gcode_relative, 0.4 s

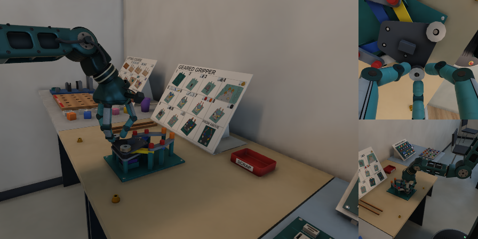R 500 -6 88, 1 0 -100, -94 33 -1, 27, tips 0 -23 152, 18 11 151, -18 11 152. Base. Camera 203 -489 318, 73 61 -31, 66 -75 7

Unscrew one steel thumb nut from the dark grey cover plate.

G91 G1 X0.2 Y0.8 Z0.3 A0.6 B0.2 C-44.2 S27.7
M100 (thumb) 0.0 -1.1 -0.1
M100 (middle) -2.0 0.1 -0.8
